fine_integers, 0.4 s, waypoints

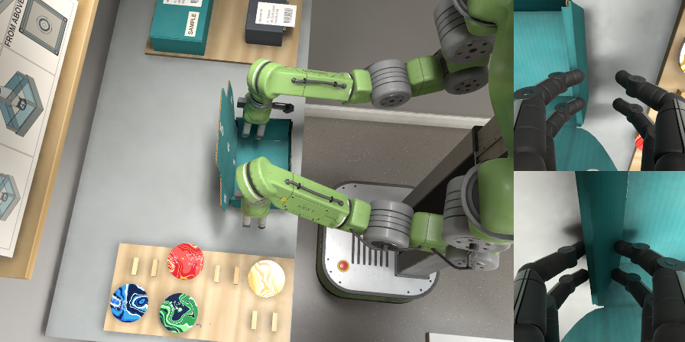R 515 -122 51, 16 1 -99, -4 100 0, 28, tips 18 -20 147, 18 24 147, -18 21 147, -18 -21 147. L 481 127 86, 3 -3 -100, -2 100 -3, 33, tips 18 25 147, 18 -24 146, -18 -25 146, -18 25 147. Base. Camera 443 458 1287, 3 -34 -94, -100 -9 0
51545,-12215,5125,-580,29837,88,2769,1846,-1951,14686,1842,2418,14679,-1842,2117,14702,-1842,-2069,14654,48097,12674,8610,-379,31160,-465,3307,1833,2465,14690,1842,-2442,14638,-1842,-2458,14647,-1842,2472,14669,0,0,0

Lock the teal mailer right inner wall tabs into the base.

51663,-12314,3805,-453,29838,64,1908,1846,-1189,14687,1842,2281,14650,-1842,2066,14703,-1842,-1312,14656,47946,12483,7009,-401,31228,-69,4817,1833,2416,14646,1842,-3940,15038,-1842,-3715,14853,-1842,2421,14611,-14,-7,-2
